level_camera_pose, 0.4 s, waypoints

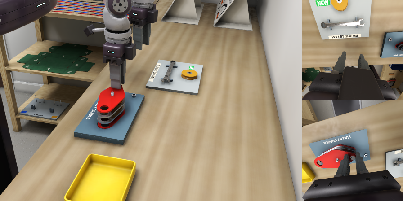R -76 429 805, -1 100 0, 27 1 96, 22. L -16 392 1012, -1 100 0, -45 0 -89, 40. Base. Camera 517, 2 52 86, 100 -4 0
R481607451499600500527501596022 L496598503499600500455500411040 B500500500

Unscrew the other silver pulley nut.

R481607451499600500595501532022
